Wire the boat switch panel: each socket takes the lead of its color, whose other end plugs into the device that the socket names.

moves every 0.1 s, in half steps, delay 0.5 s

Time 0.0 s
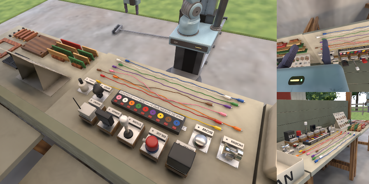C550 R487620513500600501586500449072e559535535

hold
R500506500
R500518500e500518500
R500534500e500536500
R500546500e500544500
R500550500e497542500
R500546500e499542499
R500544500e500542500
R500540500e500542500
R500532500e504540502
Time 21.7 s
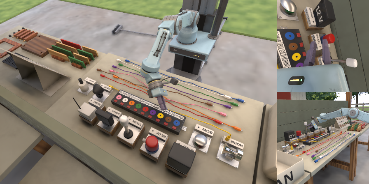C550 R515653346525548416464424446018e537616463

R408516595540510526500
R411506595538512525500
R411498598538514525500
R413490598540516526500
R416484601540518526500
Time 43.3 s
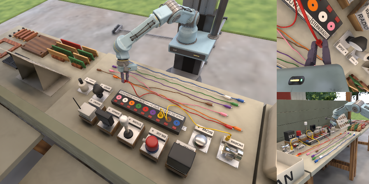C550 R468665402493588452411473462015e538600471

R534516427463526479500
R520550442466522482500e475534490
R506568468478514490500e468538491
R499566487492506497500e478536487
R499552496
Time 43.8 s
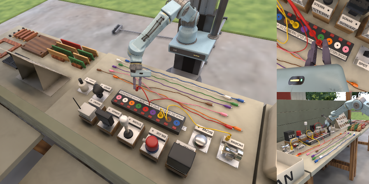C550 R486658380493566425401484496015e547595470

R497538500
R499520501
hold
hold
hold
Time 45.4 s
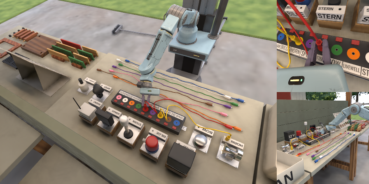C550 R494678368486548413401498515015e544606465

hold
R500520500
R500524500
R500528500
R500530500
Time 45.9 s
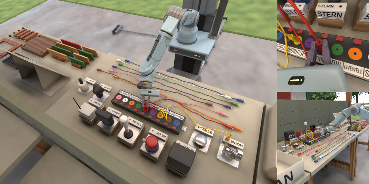C550 R494679368486547413401498514015e543607464

R500524500
hold
hold
R500520500
R500512500
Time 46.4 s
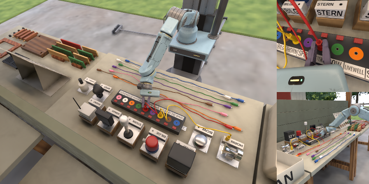C550 R494681368486546412401498515015e543608464

R500506500
R500498500
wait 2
R500496500500500500510
R501496501500500500508
R501498501
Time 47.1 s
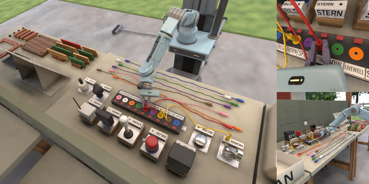C550 R494681368486547413401498514015e543607464

hold
R500502500
R497502503
R497502508
R499498523
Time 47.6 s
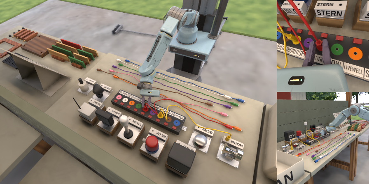C550 R494680368486548413401498515023e543607464

R501490534500498503500
R490484531505490514500
R475480520511480528500
R467480514515474538500
R465478515516472542500
R468478515517470544500
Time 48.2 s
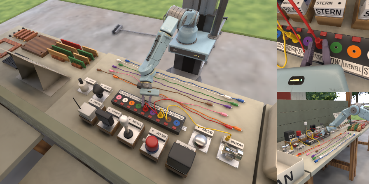C550 R494680370486548413401498514023e543606465

R467478514517470544490
R467478514517470544500
R468478512517470544500
R471476512516470542500
R471470512516472539500
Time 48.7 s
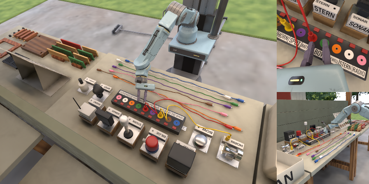C550 R487674377489554416406468492023e543602467

R475444511512480529500
R488422508507488517500
R532426493501498504500
R574450475500506492500
R588474470500516476500
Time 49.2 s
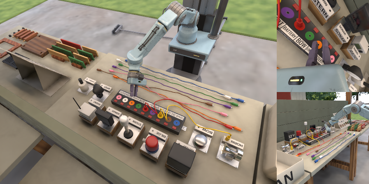C550 R478668380489562423432438460013e542603467

R575492476500524460500
R565502480501530453500
R569504479503530452500
R569504479503530455500
R568504480504532453500
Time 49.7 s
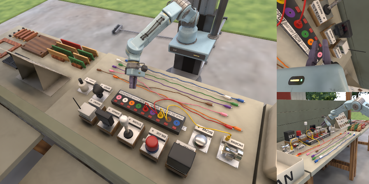C550 R486652378489565425438436454013e552594468

R569504479504532453500
R568502477505532455500
R566504478507534456500
R569504479507534456500
R568504480508534455500
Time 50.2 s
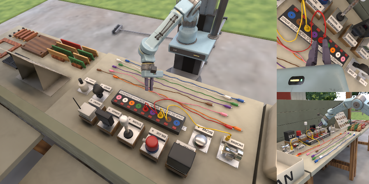C550 R504652373496570429408469475013e561592466

R568504480510534457500
R568504480511534458500
R568502480511534458500
R565502480511536458500
R566504478512536460500
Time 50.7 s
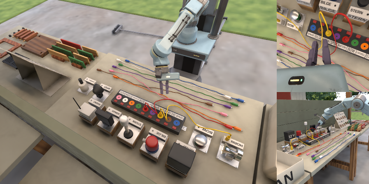C550 R521653368503574433400506502013e568592464

R569504479514536461500
R568504480515536460500
R568504480515536460500
R568504480516538461500
R568506480518538463500
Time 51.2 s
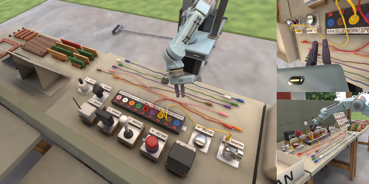C550 R539654362511578438416541536013e575594462

R566504478518538463500
R566504478519538464500
R566504481520538466500
R566504481520538466500
R568506480520538466500
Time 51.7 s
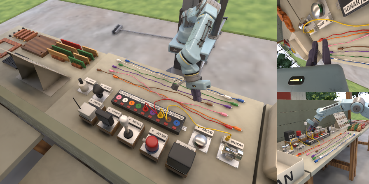C550 R559655356520581445457558569013e583600458

R568508483522540467500
R560510487522536470500
R537508494514524480500
R511504498
hold
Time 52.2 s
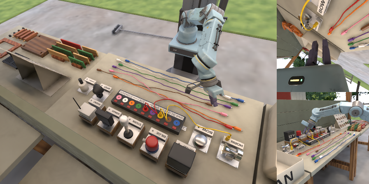C550 R576656352526583451499551586013e586606455

hold
R520518498511516488500
R540538497520532474500
R537556494524538470500
R519562494524538473500
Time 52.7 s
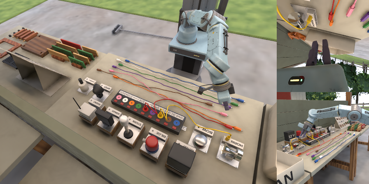C550 R588658349531584455530536588013e588612452

R508570491515524484500
R503570489506510495500
R499554490501502499500
R499538493
R500518497
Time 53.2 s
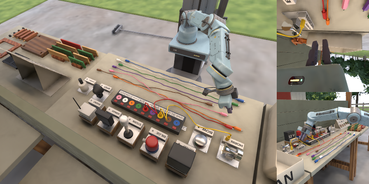C550 R594667348536584459554517582013e589619449

hold
hold
hold
R497520500500492500500
R493538501500484500500
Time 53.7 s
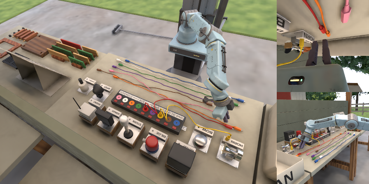C550 R595681346537584461561510578013e588628446

R491548502500482500500
R497540503500484500500
R500532500500490500500
R499524499500496500500
R500510500
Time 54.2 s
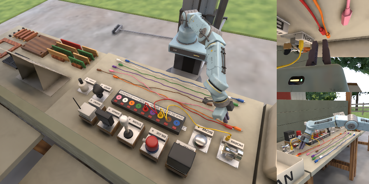C550 R595684346538584462558510581013e586633445

R500512500
R500510500500500500487
hold
hold
hold
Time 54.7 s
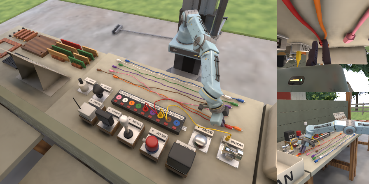C550 R594692346542584466550510586013e582640444

hold
hold
hold
hold
hold
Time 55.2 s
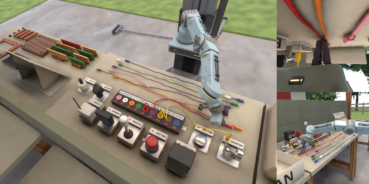C550 R594692346543584466550510586003e582640444

hold
Re509512498
hold
Re511512498
hold
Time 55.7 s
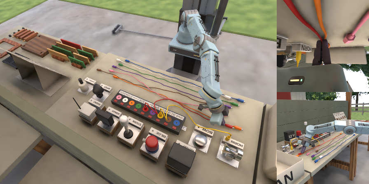C550 R594692346543584466550510586002e582640444

Re507512496
hold
R497510500e509516498
R499504501e511508498
R499482501501500504500e511490503
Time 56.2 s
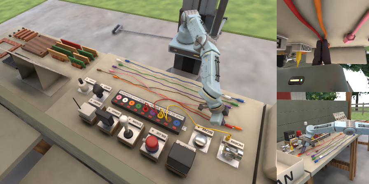C550 R594692346543584466550510586002e584641444

R497460503498496510500
R499444501490488525500
R496442498486482539500
R495442497485480546500
R492444497483480547500
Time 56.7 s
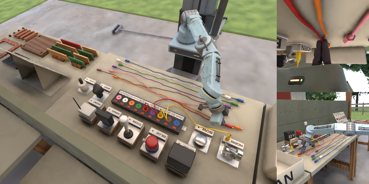C550 R594692346543584466550510586002e586643444

R493442498483480547500
R489444497483480547500
R483442493483480547500
R478448493483480547500
R464454489483480547500
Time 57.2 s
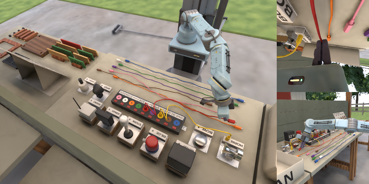C550 R593679346525589462534528590002e594633446

R455462486483480547500
R447474483484480549500
R443482481483478547500
R440488481483478547500e519532497
R440488481483480547500e514538495
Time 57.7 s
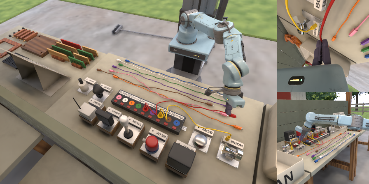C550 R589663345494586450498550587002e609626450

R443492478483480547500
R442492480485480546500
R440494478483480547500
R443494475483478547500
R445494474483478547500e477548489
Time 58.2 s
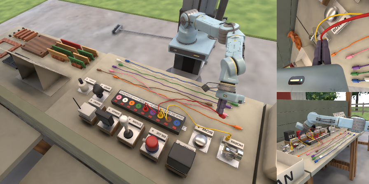C550 R573656340470567432455552572002e615632450

R445492474485480546500e465554485
R451494472485480546500e460562485
R456494472485480543500e448562487
R458500471485480543500
R459500469486482542500
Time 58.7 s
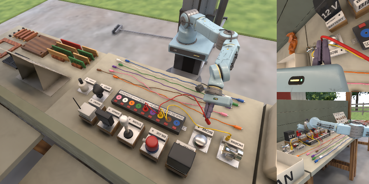C550 R560654334462543418425538555002e614640448

R461514471490486531500
R465538470
R475544474498498504500
R487532488
R496522496
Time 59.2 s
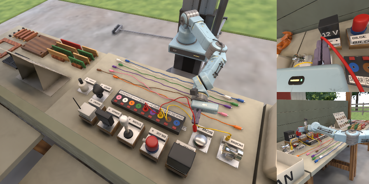C550 R546652325468513406406506533001e597659444

hold
hold
hold
hold
hold
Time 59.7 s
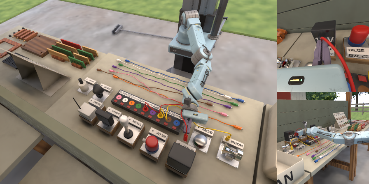C550 R539661320471507405404498529001e583663444

R490506498500498500500
R479514497503498500500
R473516497
R482510498
R490506498
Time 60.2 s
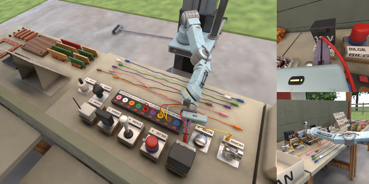C550 R539661320471507405404498529001e583663444

hold
R500500500
hold
R501502501
R501506501
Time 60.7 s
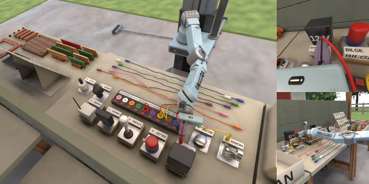C550 R535664319472508404404498528001e577663444

R501510501
R500512503
R501514501
R501512499501498501500
R499506499
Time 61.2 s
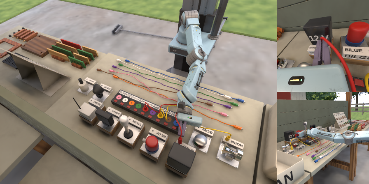C550 R534665319472508404404498528001e576663444

hold
hold
hold
R500492503500502500500
R501484504
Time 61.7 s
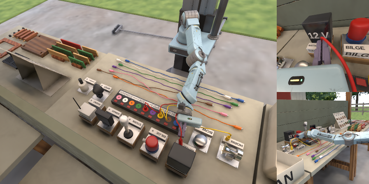C550 R535667319472508404404497527001e577666445

R501482504
R499486501
R500492500499500499500
hold
hold
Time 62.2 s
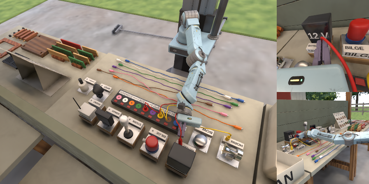C550 R535666320472508404404497528001e578665445

hold
hold
R494502502
R490504504
R491506502
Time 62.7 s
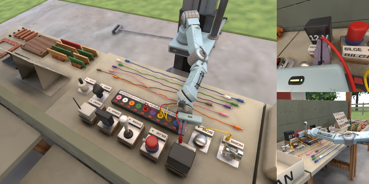C550 R535664320472508404404498528001e579664444

R496508501
R499510501
R499510501
hold
hold
hold
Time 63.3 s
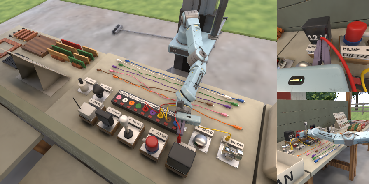C550 R533665320472508404404498528001e578666445

R501504499
R501506499
R500506494
R502504490
R501502489503498500500
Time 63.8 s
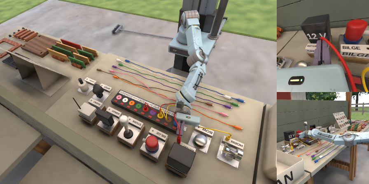C550 R533666321472507404404498528001e578667445

R502504487
R502504487503498500500
R502506490
R500510492503498500500e458474507
R502506493e453472507
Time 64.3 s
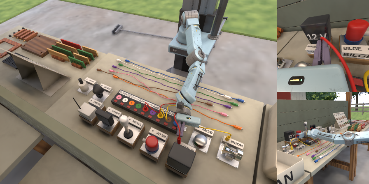C550 R533666320472507404404498528001e576665445

R504506496
R506508498500498500500
hold
hold
R501508499
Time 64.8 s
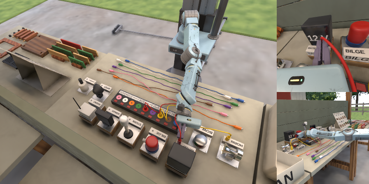C550 R533666317473508404404497527002e567659445

hold
R501510499
R501516499
R501522499
R501528499
R501530499e507514499
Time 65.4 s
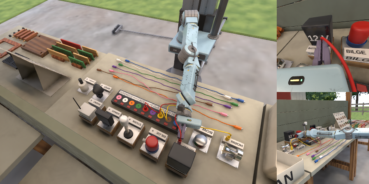C550 R534667317473508404404497527002e563657446

R501528499
hold
hold
R501518499
R500514497
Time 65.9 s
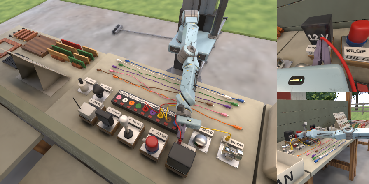C550 R534668318473506404404497527002e562657446

R499508499e524512494
R500500500504500499517e539516492
R503498500
hold
hold
R499502501
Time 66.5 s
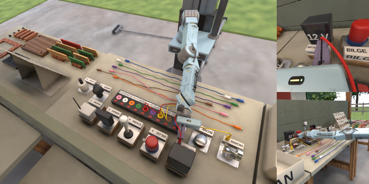C550 R534668317473507404404497527002e563658446

R497504511501500499500
R503500521
R520494525
R528492523499500501500
R535494515
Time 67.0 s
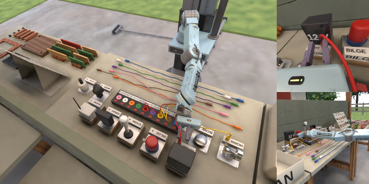C550 R534667317473509404404497527023e568660445

R535496506
R521496503
R507500499
hold
hold
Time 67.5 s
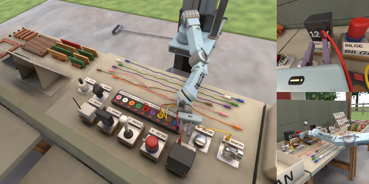C550 R537666322474509404404497526023e583669445

hold
R508492500506500522509
R518484500510500542515e517496501
R520480498511500552500e518492500
R513478499511500552509e510496499
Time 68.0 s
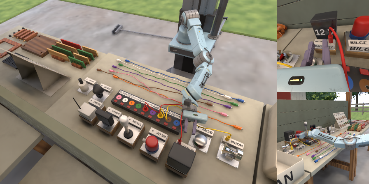C550 R542666323473509404404497526023e589670445

R506478498511500549500e503494500
R504474496511500549505e500488500
R500472497511500552500e496490498
R497470497511500552506e493488498
R497472497511500549500e492488497
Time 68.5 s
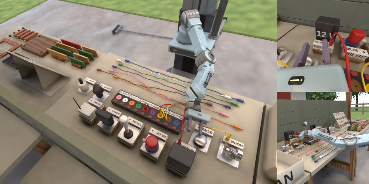C550 R545662323471506404411462525044e591670445

R499472496513500550507e490488498
R499474496513500550500e493482495
R500472494510500550507e490486498
R503474495510500550500e492488500
R506480495513500550504e494490500
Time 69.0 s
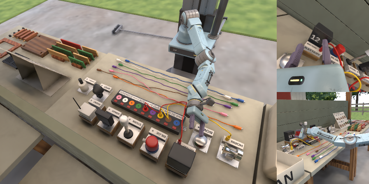C550 R545655322470502405435426519055e591667445

R510478496513500550500e499490499
R510484496510500547500e499494499
R492492500505500530500e490496498
R470498502
R460500503
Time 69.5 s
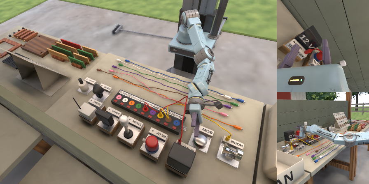C550 R545648321471497404476403510070e588664444

R464500502
R469500504
R474500504
R484502501
R494500500500502500500
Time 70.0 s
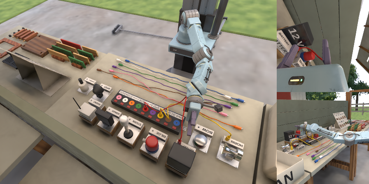C550 R543645320472495404504400504072e586662444

hold
hold
R500500500
R500502497
R496508493
